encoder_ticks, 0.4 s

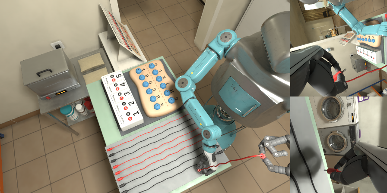R joints 70 -1 -80 83 31 -53 -12, 515 169 918, 60 -1 -80, 3 100 1, 1, tips 16 36 125, 16 60 125, 6 44 74. L joints 100 37 -20 88 107 -98 -75, 475 193 1385, 73 -42 -54, 50 87 0, 2, tips 19 -34 107, 20 -56 108, 6 -45 63. Torso joints 304. Base. Camera 757 87 1896, -22 -39 -89, -83 56 -3
2840,2031,1135,2989,2406,1447,1913,1,16,36,125,16,60,125,6,44,74,3180,2468,1819,3047,3268,939,1189,2,19,-34,107,20,-56,108,6,-45,63,304,0,0,2048

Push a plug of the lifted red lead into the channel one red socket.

2855,2041,1146,3016,2421,1425,1912,0,17,57,116,19,40,117,6,44,69,3178,2468,1820,3051,3268,940,1190,0,20,-45,101,22,-44,99,6,-45,63,304,0,0,2048
